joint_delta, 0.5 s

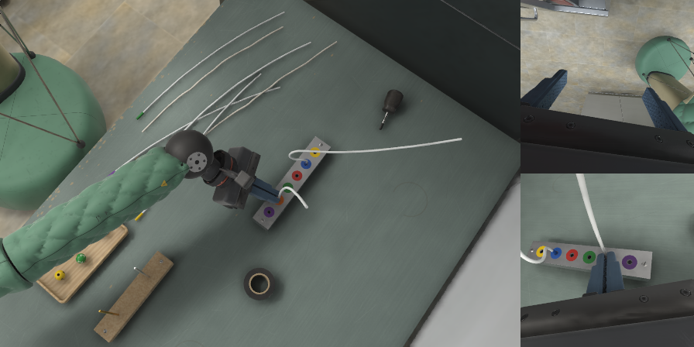R joints 83 7 -90 87 39 -59 66, 881 290 45, 68 38 -63, 47 -88 -3, 2. L joints 118 5 62 133 53 88 35, 153 641 321, 0 0 -100, 0 -100 0, 110. Torso joints 516. Camera 1042 65 1135, -19 21 -96, 71 71 2

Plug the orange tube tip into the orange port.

R505499504500516491492498 L502500498500499500498500
